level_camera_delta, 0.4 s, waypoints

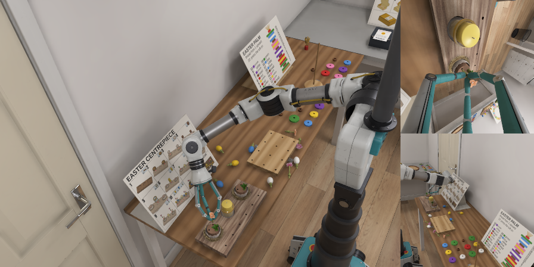R -85 1289 826, 19 78 -60, 32 -63 -71, 4, tips 0 -11 198, 6 4 199, -6 4 199. Base. Camera 1388, -7 70 71, 100 10 0

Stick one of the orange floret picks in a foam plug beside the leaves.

R500510497501500500496t500502500i490498496m509499497 B500500500
